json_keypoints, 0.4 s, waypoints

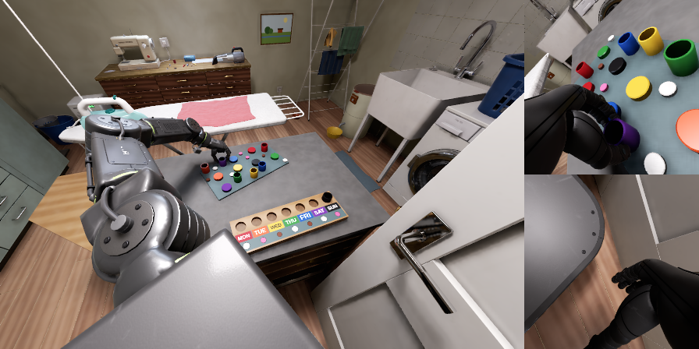R 41 -261 355, -49 -8 -87, 87 -2 -49, 81, tips 13 -10 103, 18 89 104, 3 90 105, -11 90 102, -24 88 86. L 369 633 819, 0 0 -100, -95 32 0, 27, tips 13 -19 104, 20 -59 105, 4 -58 105, -8 -33 50, -18 -33 44. Base. Head 48 47. Camera 104 61 1362, 46 51 -73, 74 -67 0
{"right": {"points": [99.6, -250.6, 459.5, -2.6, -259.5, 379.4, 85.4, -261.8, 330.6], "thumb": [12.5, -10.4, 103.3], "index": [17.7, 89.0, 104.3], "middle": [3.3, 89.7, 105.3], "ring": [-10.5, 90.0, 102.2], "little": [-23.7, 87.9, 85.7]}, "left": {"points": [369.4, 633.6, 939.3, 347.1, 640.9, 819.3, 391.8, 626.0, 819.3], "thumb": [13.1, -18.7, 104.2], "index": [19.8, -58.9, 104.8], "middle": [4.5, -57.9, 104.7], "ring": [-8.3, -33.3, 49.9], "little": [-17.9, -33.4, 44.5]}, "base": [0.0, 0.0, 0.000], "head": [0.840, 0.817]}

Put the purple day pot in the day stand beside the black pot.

{"right": {"points": [99.6, -250.6, 459.4, -2.6, -259.4, 379.3, 85.4, -261.7, 330.5], "thumb": [12.5, -10.3, 103.3], "index": [17.8, 89.0, 104.3], "ring": [-10.6, 89.9, 102.2]}, "left": {"points": [372.1, 627.7, 955.7, 356.6, 632.9, 835.7, 387.4, 622.0, 835.7], "thumb": [14.1, -35.5, 99.6], "index": [18.8, -50.3, 102.9], "middle": [4.4, -49.4, 101.8], "ring": [-8.3, -34.2, 47.6], "little": [-18.0, -34.3, 43.2]}}
